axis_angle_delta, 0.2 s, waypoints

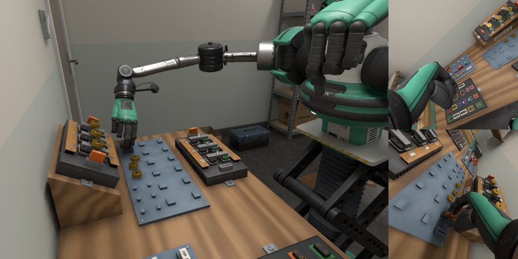R 649 -261 44, 21 1 -98, 2 100 1, 15, tips 15 31 124, 24 61 125, 6 62 125, -10 40 66, -22 39 60. L 431 243 306, 0 0 -100, -100 1 0, 0, tips 21 -44 81, 17 -48 125, 6 -43 74, -10 -40 66, -22 -38 60. Base. Camera 736 500 387, -36 -85 -38, -92 39 0

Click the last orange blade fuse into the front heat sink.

right position: 0.0 0.0 0.0; gripper: 0.8; thumb: 0.0 0.4 0.0; index: 0.0 -0.3 0.0; middle: 0.0 -0.5 0.0; ring: 0.0 0.0 0.0; little: 0.0 0.0 0.0
left position: 0.0 0.0 0.0; thumb: 0.0 0.0 0.0; index: 0.0 0.0 0.0; middle: 0.0 0.0 0.0; ring: 0.0 0.0 0.0; little: 0.0 0.0 0.0
base: 0.0 0.0 0.0
